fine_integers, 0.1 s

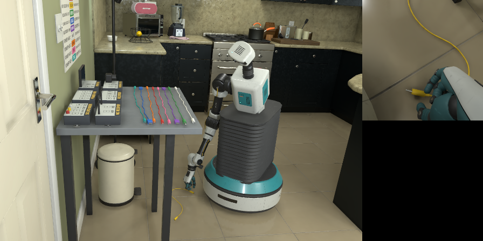R 169 -308 37, -31 30 -90, 85 -34 -41, 0, tips 13 42 121, 17 72 107, 6 44 75, -10 40 66, -21 39 60. Base. Camera 2079 630 1338, -82 -46 -34, -51 86 6
16918,-30808,3698,-22595,-14746,1385,36,1298,4249,12054,1675,7213,10726,619,4357,7469,-972,4043,6593,-2076,3874,5961,0,0,0

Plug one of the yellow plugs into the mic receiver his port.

16916,-30811,3686,-22593,-14745,1383,0,1313,4259,12052,1673,7196,10775,620,4339,7433,-976,4045,6508,-2119,3879,5935,-1758,-1161,714
